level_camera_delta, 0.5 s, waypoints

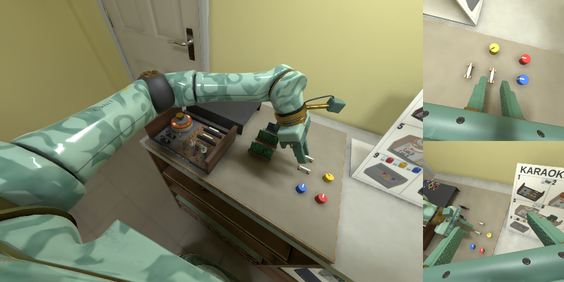R 401 85 145, 4 71 70, 100 1 -7, 110. L 259 339 237, 48 82 -32, -56 0 -83, 24. Base. Head 24 49. Camera 1264, 0 76 65, 100 0 0

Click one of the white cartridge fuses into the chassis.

R500500500 L524540486 B500500500
